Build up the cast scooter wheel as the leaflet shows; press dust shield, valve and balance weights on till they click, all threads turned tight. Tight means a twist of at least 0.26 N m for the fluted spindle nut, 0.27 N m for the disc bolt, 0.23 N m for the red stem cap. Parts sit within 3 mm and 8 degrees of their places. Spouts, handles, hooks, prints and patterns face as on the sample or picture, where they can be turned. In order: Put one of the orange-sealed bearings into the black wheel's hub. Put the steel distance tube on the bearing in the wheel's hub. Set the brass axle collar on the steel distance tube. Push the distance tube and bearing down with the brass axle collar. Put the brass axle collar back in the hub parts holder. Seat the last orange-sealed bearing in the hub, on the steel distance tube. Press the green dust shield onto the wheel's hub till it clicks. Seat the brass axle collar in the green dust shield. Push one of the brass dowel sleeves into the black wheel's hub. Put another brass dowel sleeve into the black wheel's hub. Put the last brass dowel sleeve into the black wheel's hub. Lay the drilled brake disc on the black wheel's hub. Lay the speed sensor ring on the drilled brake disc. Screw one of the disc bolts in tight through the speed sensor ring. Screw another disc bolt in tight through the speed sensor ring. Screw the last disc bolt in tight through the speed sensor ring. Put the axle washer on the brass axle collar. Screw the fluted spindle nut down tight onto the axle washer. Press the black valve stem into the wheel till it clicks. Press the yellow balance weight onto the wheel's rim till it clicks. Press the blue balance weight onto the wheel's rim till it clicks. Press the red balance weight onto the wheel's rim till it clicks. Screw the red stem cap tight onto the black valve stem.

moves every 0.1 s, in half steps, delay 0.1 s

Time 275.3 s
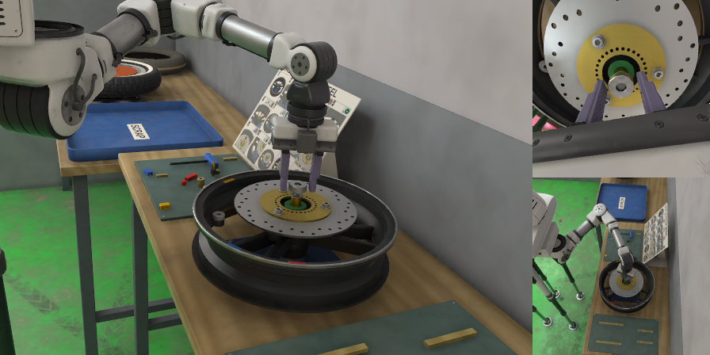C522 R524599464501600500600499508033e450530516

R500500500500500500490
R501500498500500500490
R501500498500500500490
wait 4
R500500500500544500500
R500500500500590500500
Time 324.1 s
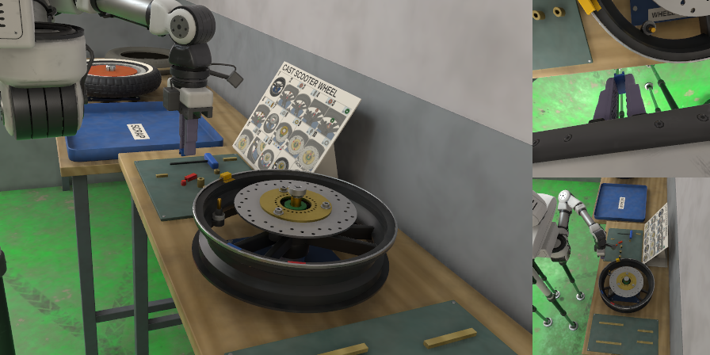C522 R473588472500600501537501407012e394526516

R542460411498556499500e620504528
R542460411498556499500
R541460409500558500500
R542468407500560500500e647502496
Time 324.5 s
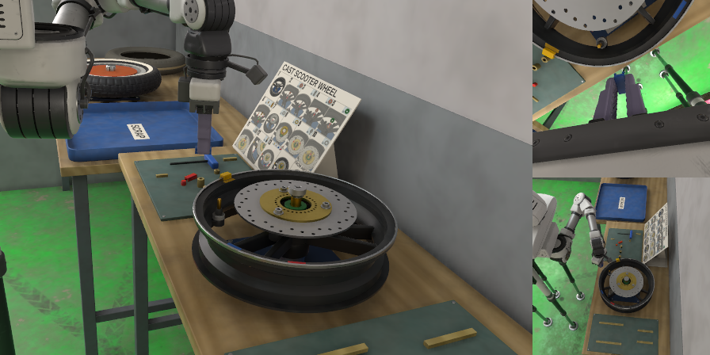C522 R482580455500600500500500400012e414525519

R544480407498560499500e652520489
R543506409498558499500
R539532414500554500500
R530562432500542500500
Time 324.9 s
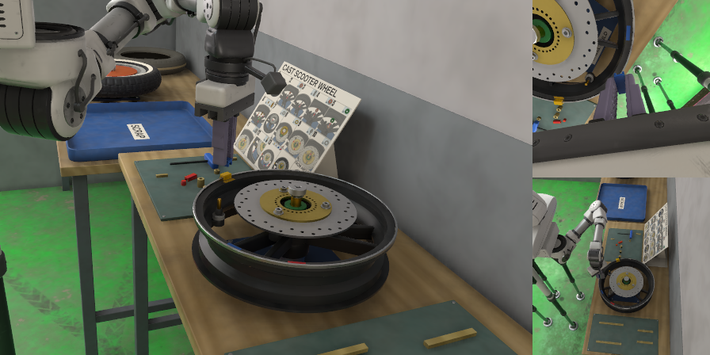C522 R492579433500600501452501412012e452525514

R522584455498530499500
R511592476498516499500
R504588489498506499500
R501566496
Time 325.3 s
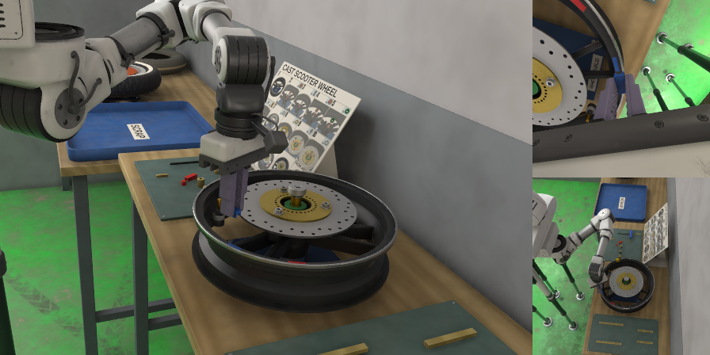C522 R495598426500600500439500420012e464532510

R500540500
R499518502
hold
hold
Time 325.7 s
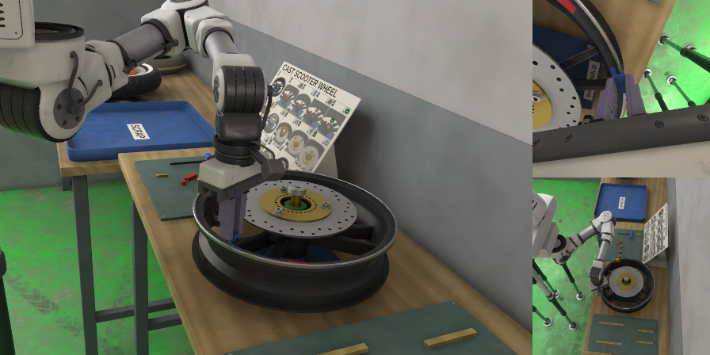C522 R495604426500600500439500420012e465534511

hold
R500510500500502500500
R500520500
R500524500
R500524500
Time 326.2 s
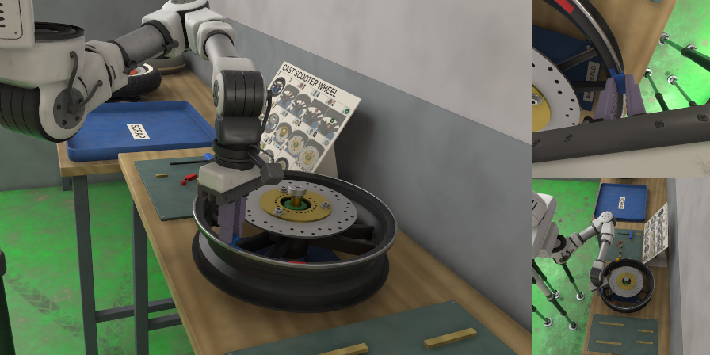C522 R495607426500600500439500421012e466536511

R500522500
R500516500e504514501
R500516500
R500516500500500500500
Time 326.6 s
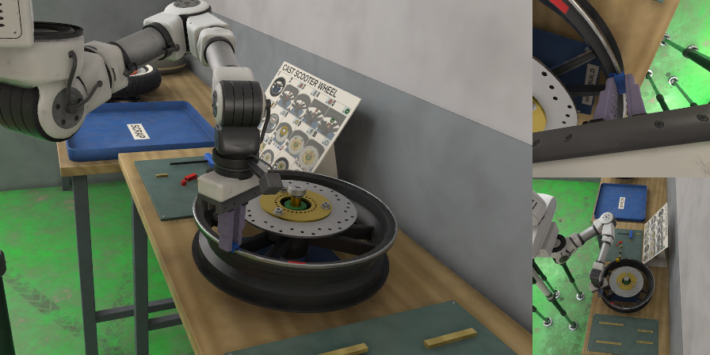C522 R495609426501600500439501421012e466537511

hold
hold
R500512500
R500508500
R500504500
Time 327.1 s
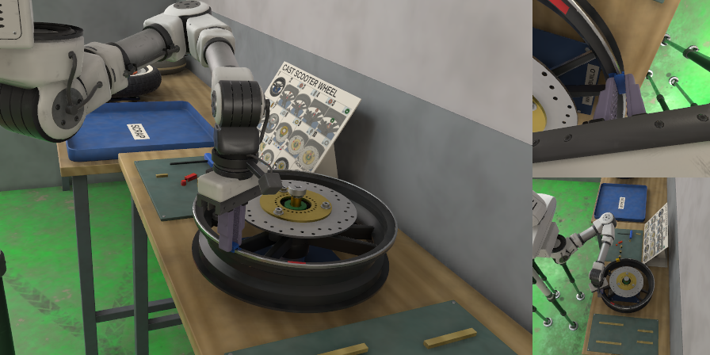C522 R495609426501600500439501421012e466537511

R500500500500500500510
R500500500500500500509
hold
hold
hold
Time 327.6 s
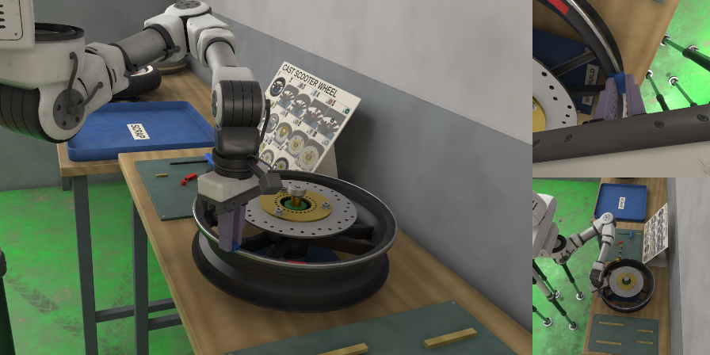C522 R495609426501600500439501421022e466537511

hold
R499498502
R499492502
R500486500
R500486500
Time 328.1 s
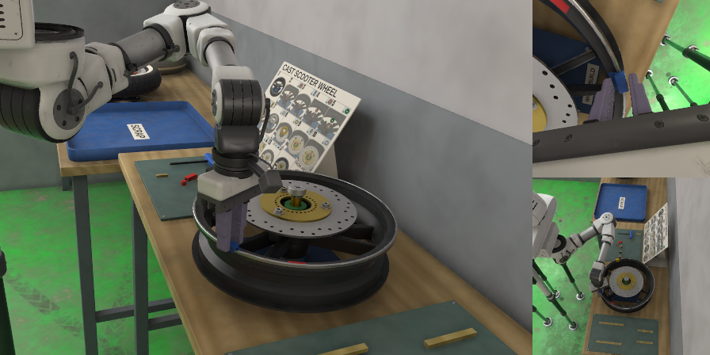C522 R495608426501600500439501421021e466536511

R500488500
hold
hold
R500500500500500500478
